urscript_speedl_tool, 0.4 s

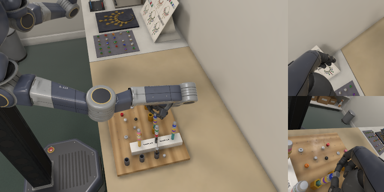R 38 826 632, -4 100 -1, -76 -3 65, 2, tips 18 34 106, 19 58 108, 7 44 65, -10 42 58, -22 42 52. L -157 557 1148, 0 100 0, -97 0 -23, 96, tips 15 12 123, 21 -106 124, 4 -106 125, -13 -107 122, -28 -104 102. Base. Camera 974, -1 74 67, 100 1 0

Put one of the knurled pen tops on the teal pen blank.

speedl(in_tool([0.001, -0.001, 0.001, -0.01, -0.02, 1.03]), a=5) # right
rq_move(254) # right
set_thumb([0.000, 0.000, 0.000]) # right
set_index([0.001, -0.004, -0.003]) # right
set_middle([0.000, 0.002, -0.002]) # right
set_ring([0.000, 0.004, -0.003]) # right
set_little([0.001, 0.002, -0.005]) # right
speedl(in_tool([-0.001, 0.000, 0.000, 0.00, 0.00, 0.00]), a=5) # left
rq_move(0) # left
set_thumb([0.000, 0.000, 0.000]) # left
set_index([0.000, 0.000, 0.000]) # left
set_middle([0.000, 0.000, 0.000]) # left
set_ring([0.000, 0.000, 0.000]) # left
set_little([0.000, 0.000, 0.000]) # left
set_base([0.000, 0.000, 0.000])
